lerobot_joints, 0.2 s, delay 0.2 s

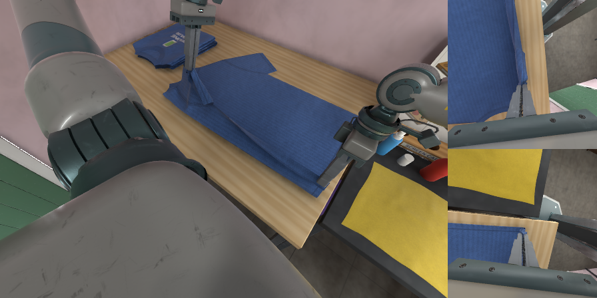R joints 96 6 -98 103 -70 83 -8, 433 70 65, -26 -5 -96, -94 -20 27, 4. L joints 3 102 0 108 111 -105 -59, 356 577 165, -30 -6 -95, -93 -20 31, 3. Torso joints 607. Base. Head 53 56. Camera 98 60 520, 34 45 -83, 79 -61 0
{"right_j1.pos": 96.1, "right_j2.pos": 6.4, "right_j3.pos": -97.9, "right_j4.pos": 102.8, "right_j5.pos": -70.3, "right_j6.pos": 83.2, "right_j7.pos": -8.4, "right_grip.pos": 3, "left_j1.pos": 2.8, "left_j2.pos": 101.6, "left_j3.pos": 0.4, "left_j4.pos": 107.6, "left_j5.pos": 110.6, "left_j6.pos": -105.0, "left_j7.pos": -59.4, "left_grip.pos": 3, "t1.pos": 606.9, "forward.pos": 0.0, "left.pos": 0.0, "turn_left.pos": 0.0, "pan.pos": 52.5, "tilt.pos": 55.6}

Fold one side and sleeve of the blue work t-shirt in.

{"right_j1.pos": 93.7, "right_j2.pos": 4.6, "right_j3.pos": -97.5, "right_j4.pos": 93.0, "right_j5.pos": -65.0, "right_j6.pos": 88.2, "right_j7.pos": -15.9, "right_grip.pos": 1, "left_j1.pos": -21.0, "left_j2.pos": 110.0, "left_j3.pos": 12.3, "left_j4.pos": 98.0, "left_j5.pos": 114.8, "left_j6.pos": -95.2, "left_j7.pos": -66.3, "left_grip.pos": 2, "t1.pos": 606.7, "forward.pos": 0.0, "left.pos": 0.0, "turn_left.pos": 0.0, "pan.pos": 52.5, "tilt.pos": 55.6}
